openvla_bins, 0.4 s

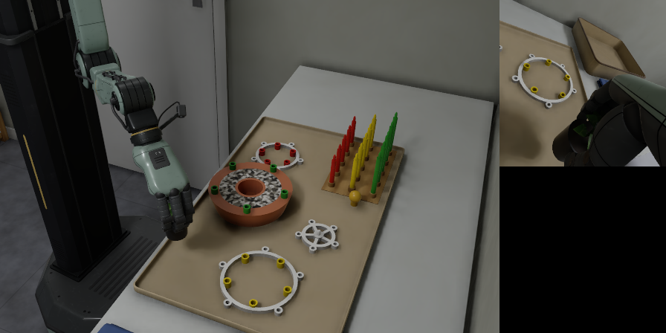R -160 99 1157, -1 80 60, 49 53 -69, 49, tips 20 22 148, 28 89 150, 5 90 150, -16 84 145. Base. Camera 907, 0 -80 -60

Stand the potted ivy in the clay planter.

128 128 128 128 128 128 75 128 128 128 128 128 128 128 128 128 128 128 128 128 128 128
